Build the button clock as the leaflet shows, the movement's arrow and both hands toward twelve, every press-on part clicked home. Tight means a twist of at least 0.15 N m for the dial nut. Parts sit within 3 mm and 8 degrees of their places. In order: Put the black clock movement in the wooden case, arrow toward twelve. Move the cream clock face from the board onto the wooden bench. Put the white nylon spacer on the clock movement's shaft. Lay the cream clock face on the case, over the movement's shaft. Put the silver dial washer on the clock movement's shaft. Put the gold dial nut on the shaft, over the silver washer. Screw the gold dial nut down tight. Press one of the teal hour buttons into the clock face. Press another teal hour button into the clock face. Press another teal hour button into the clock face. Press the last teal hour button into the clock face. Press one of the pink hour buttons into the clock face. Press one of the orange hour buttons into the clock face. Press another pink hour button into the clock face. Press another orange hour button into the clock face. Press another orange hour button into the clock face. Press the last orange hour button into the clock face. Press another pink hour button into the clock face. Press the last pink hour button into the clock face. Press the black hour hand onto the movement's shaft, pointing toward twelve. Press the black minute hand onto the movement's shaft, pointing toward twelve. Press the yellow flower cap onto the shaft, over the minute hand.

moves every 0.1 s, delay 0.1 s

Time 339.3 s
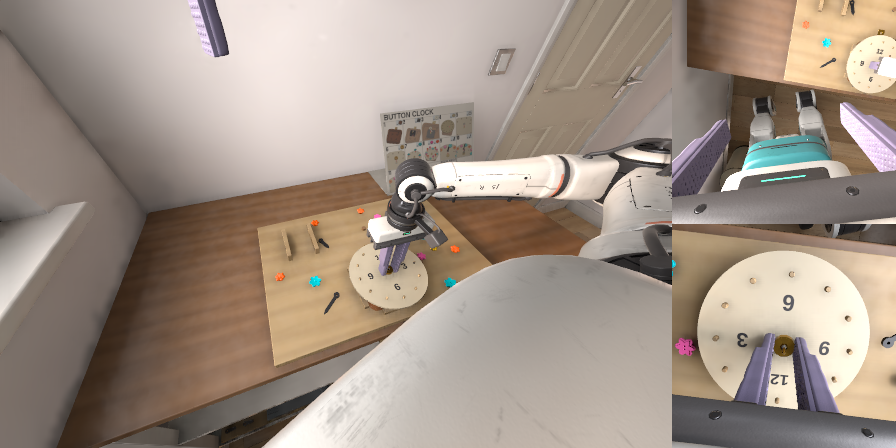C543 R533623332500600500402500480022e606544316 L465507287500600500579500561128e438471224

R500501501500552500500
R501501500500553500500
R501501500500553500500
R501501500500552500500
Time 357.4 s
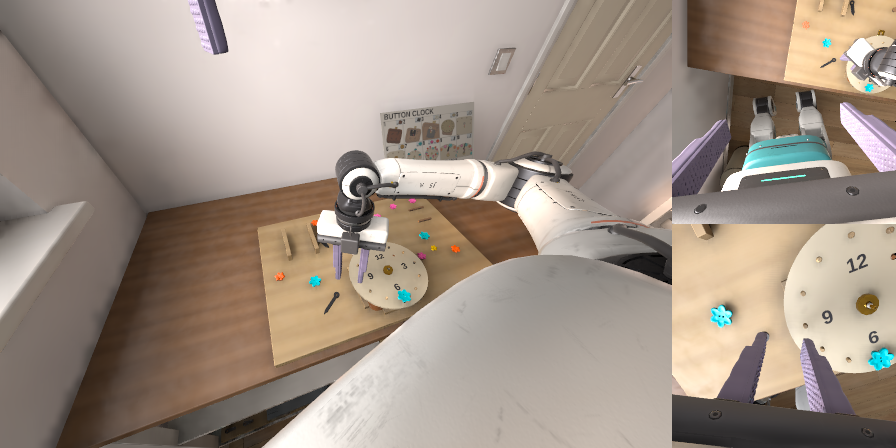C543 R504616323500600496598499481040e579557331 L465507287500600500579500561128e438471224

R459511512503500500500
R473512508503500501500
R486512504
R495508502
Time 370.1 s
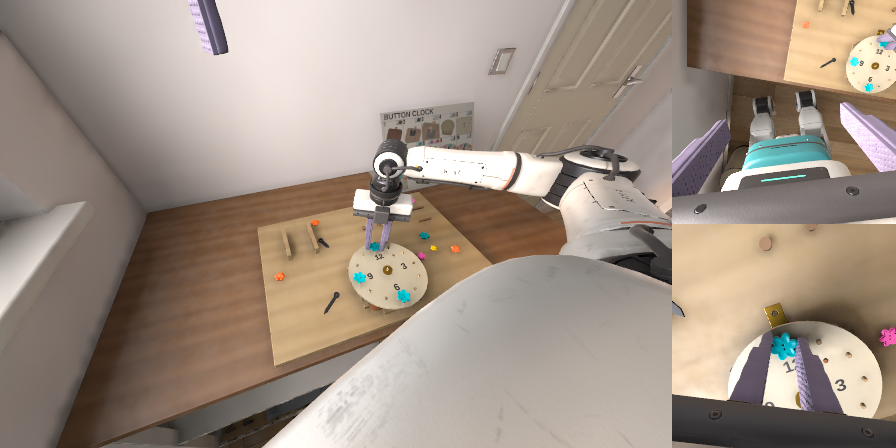C543 R526622350500600500598500483027e596550323 L465507287500600500579500561128e438471224

hold
R500503500
R500500500
R500498500
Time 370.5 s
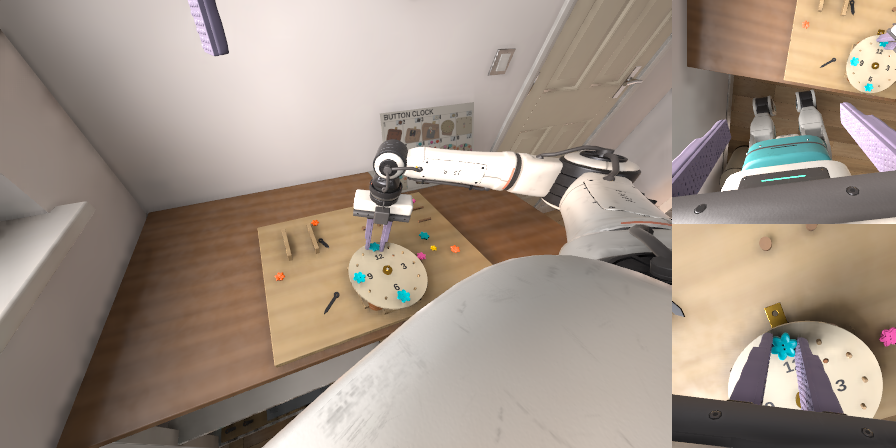C543 R526622350500600500598500483027e596550323 L465507287500600500579500561128e438472225

R500497500
hold
R500497500
hold
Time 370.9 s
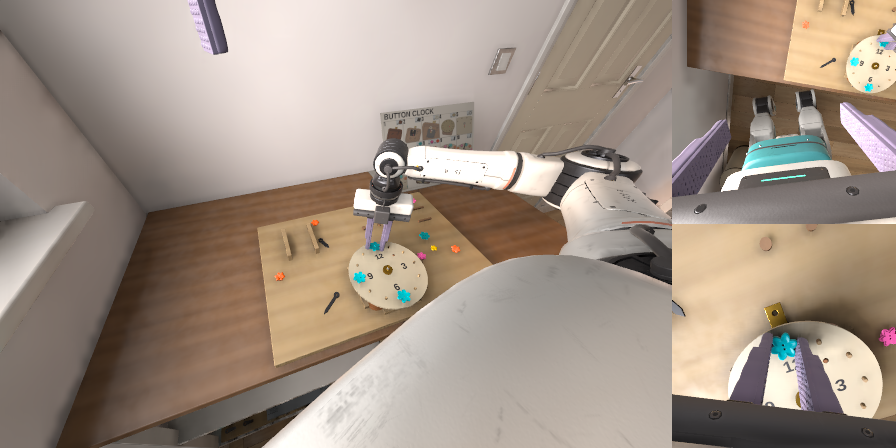C544 R527622350500600501598500481027e597550322 L465506288500600500580500560128e437471226

hold
R501501500
R501502500499500500510
R501501499499500500509
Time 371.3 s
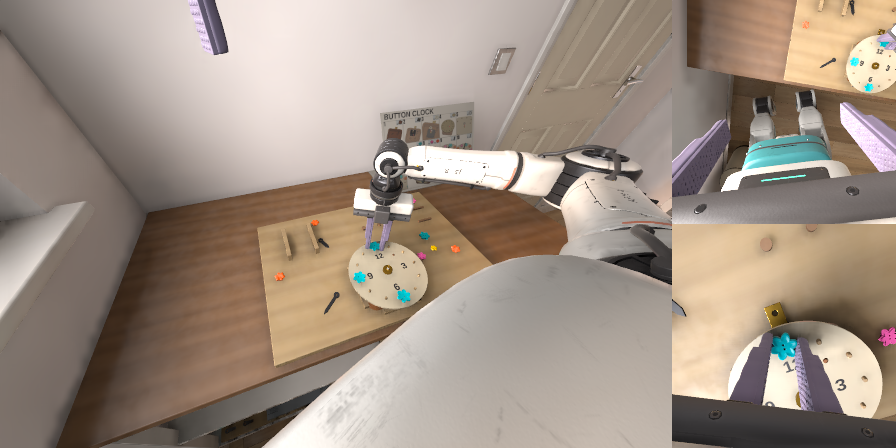C543 R526622350500600501598500483027e596550323 L465507287500600500579500561128e438471224

R500500499
hold
hold
hold
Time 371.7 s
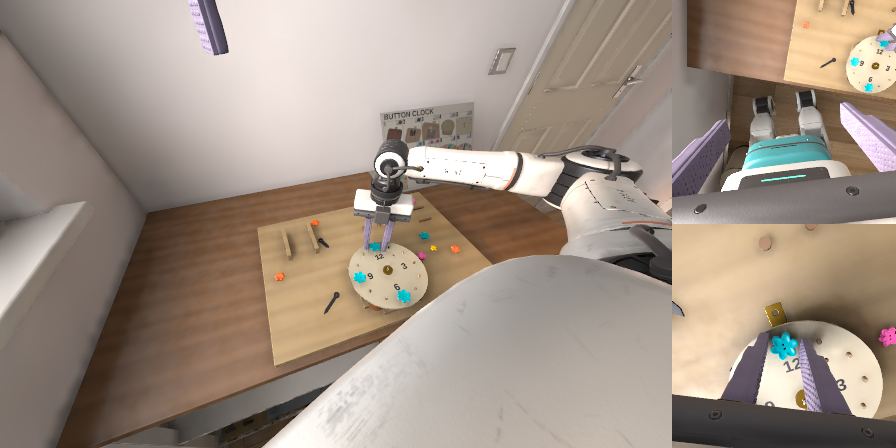C543 R526622350500600500598500483036e596550323 L465507287500600500579500561128e438471224

R500499500
R501493500
R504487502500499500500
R517486508500494500500
R531489514500489500504
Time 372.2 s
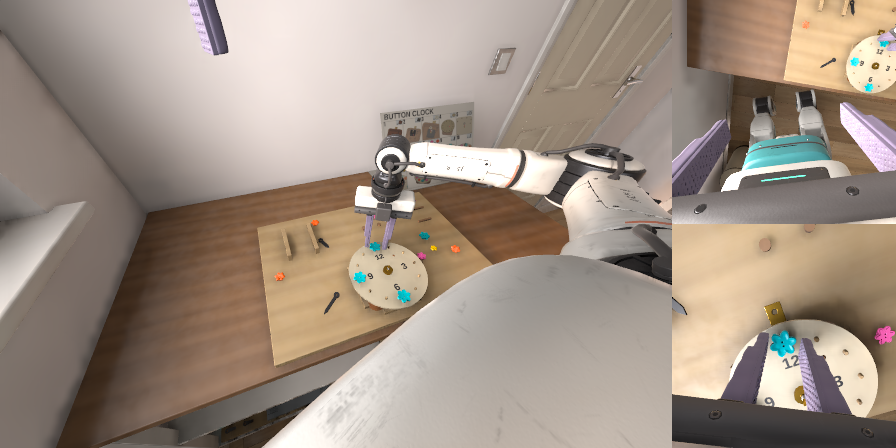C543 R527619350500600500599500483036e597549323 L465507287500600500579500561128e438471224

R542494518500486500500
R547499520500485500500
R549503521500484500500
R548505521500484500500
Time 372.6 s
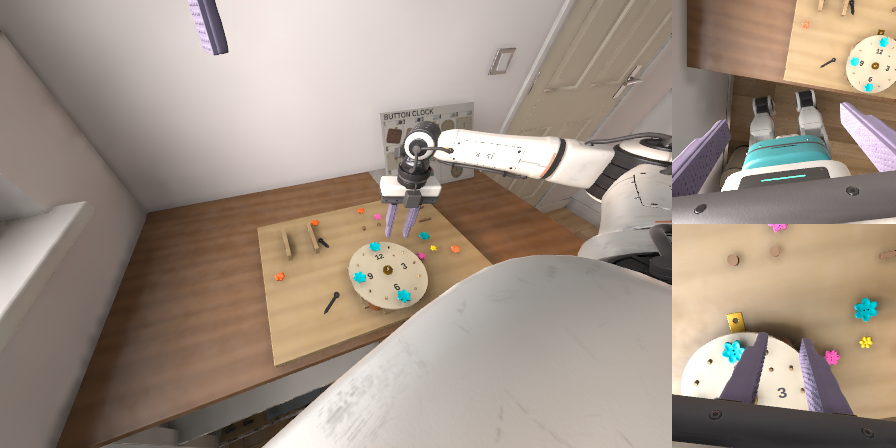C543 R544616358500600500600500503040e606542316 L465507287500600500579500561128e438471224

R546508520500484500500
R541510518500486499500
R528510512501490499500
R514509506501495500500
